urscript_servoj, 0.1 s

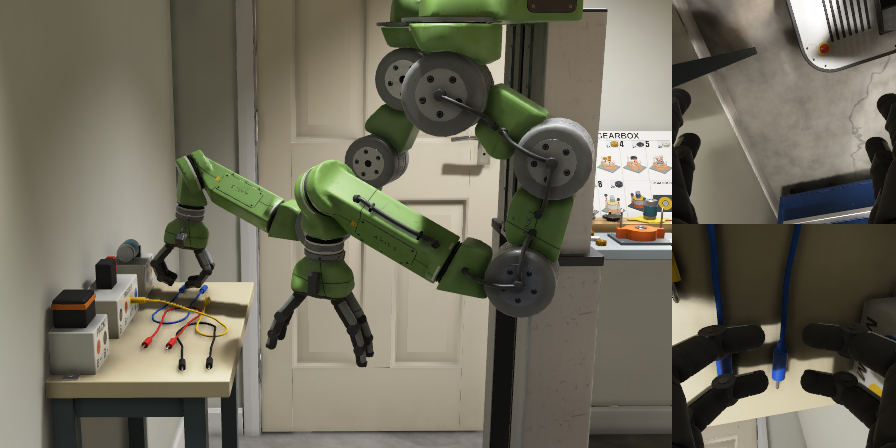R joints 24 23 3 87 135 130 112, 550 -398 21, 16 -3 -99, 99 -4 16, 22, tips 19 -19 130, 18 19 131, -18 19 131, -18 -19 131. L joints -21 -60 60 117 125 147 122, 257 112 76, 4 -9 -100, -93 35 -7, 126, tips 18 74 147, 18 -74 147, -18 -74 147, -18 74 147. Torso joints 669. Base. Camera 281 1348 550, -4 -97 -22, -100 4 1
servoj([0.4229, 0.4032, 0.0537, 1.5124, 2.3625, 2.2680, 1.9505]) # right
rq_move(210) # right
set_thumb([0.019, -0.019, 0.130]) # right
set_index([0.018, 0.019, 0.131]) # right
set_middle([-0.018, 0.019, 0.131]) # right
set_ring([-0.018, -0.019, 0.131]) # right
servoj([-0.3591, -1.0536, 1.0403, 2.0454, 2.1749, 2.5732, 2.1275]) # left
rq_move(0) # left
set_thumb([0.018, 0.074, 0.147]) # left
set_index([0.018, -0.074, 0.147]) # left
set_middle([-0.018, -0.074, 0.147]) # left
set_ring([-0.018, 0.074, 0.147]) # left
set_torso([0.669])
set_base([0.000, 0.000, 0.0000])

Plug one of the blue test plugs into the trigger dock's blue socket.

servoj([0.4258, 0.4501, 0.0298, 1.4320, 2.3752, 2.2603, 1.9474]) # right
rq_move(213) # right
set_thumb([0.019, -0.018, 0.131]) # right
set_index([0.018, 0.018, 0.131]) # right
set_middle([-0.018, 0.018, 0.131]) # right
set_ring([-0.018, -0.018, 0.131]) # right
servoj([-0.3602, -1.0555, 1.0392, 2.0484, 2.1748, 2.5730, 2.1287]) # left
set_base([0.000, 0.000, 0.0003])
